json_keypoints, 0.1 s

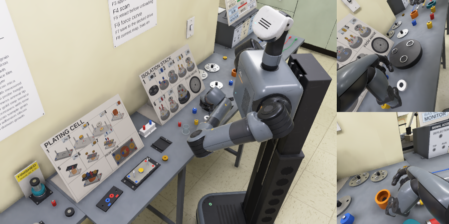R -101 -707 53, 72 27 -64, 36 -93 0, 18, tips 17 23 108, 26 71 109, 6 44 75, -13 40 67. L 191 -284 59, 0 0 -100, -14 99 0, 27, tips 17 -17 108, 27 -76 109, 6 -44 75, -13 -40 67. Base. Camera 505 948 1167, -6 -74 -67, -100 8 0
{"right": {"points": [-187.1, -739.8, 129.5, -107.5, -689.2, 52.9, -93.9, -724.6, 53.0], "thumb": [17.3, 22.6, 107.8], "index": [26.1, 70.6, 109.4], "middle": [5.6, 43.6, 74.7], "ring": [-13.1, 40.5, 66.6]}, "left": {"points": [190.8, -283.2, 178.9, 187.8, -260.5, 58.8, 194.2, -307.0, 59.0], "thumb": [17.4, -16.5, 107.5], "index": [26.6, -76.0, 108.9], "middle": [5.6, -43.9, 74.7], "ring": [-13.1, -40.2, 66.7]}, "base": [0.0, 0.0, 0.000]}

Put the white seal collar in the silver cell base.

{"right": {"points": [-187.2, -739.8, 129.8, -107.7, -689.2, 53.2, -94.2, -724.5, 53.2], "thumb": [17.2, 22.7, 107.8], "index": [25.6, 70.7, 109.4], "middle": [5.6, 44.3, 74.3], "ring": [-13.3, 40.5, 66.7]}, "left": {"points": [193.7, -284.7, 163.8, 188.4, -262.5, 43.7, 199.5, -307.8, 43.9], "thumb": [17.3, -16.4, 107.5], "index": [26.3, -76.1, 108.9], "middle": [5.6, -43.9, 74.9], "ring": [-13.0, -40.6, 66.3]}}
